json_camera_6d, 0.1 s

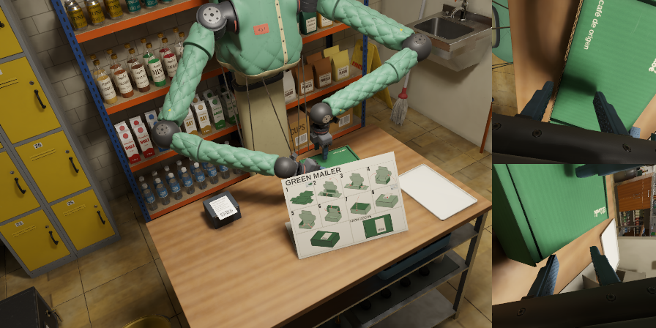R 325 54 1748, 85 19 50, 42 -81 -41, 48. L 324 -52 1852, 12 72 69, 37 61 -70, 61. Base. Camera 2058, -15 -77 -62
{"right": {"position": [0.325, 0.054, 1.748], "rotation": [-0.329, -0.553, 0.765, 0.418, -0.812, -0.407], "gripper": 0.048}, "left": {"position": [0.324, -0.052, 1.852], "rotation": [0.922, -0.335, 0.193, 0.369, 0.611, -0.701], "gripper": 0.061}, "base": [0.000, 0.000, 0.000]}

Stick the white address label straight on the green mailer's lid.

{"right": {"position": [0.295, 0.029, 1.725], "rotation": [-0.292, -0.628, 0.721, 0.593, -0.711, -0.379], "gripper": 0.046}, "left": {"position": [0.331, -0.060, 1.837], "rotation": [0.862, -0.414, 0.292, 0.493, 0.556, -0.669], "gripper": 0.056}, "base": [0.000, 0.000, 0.000]}
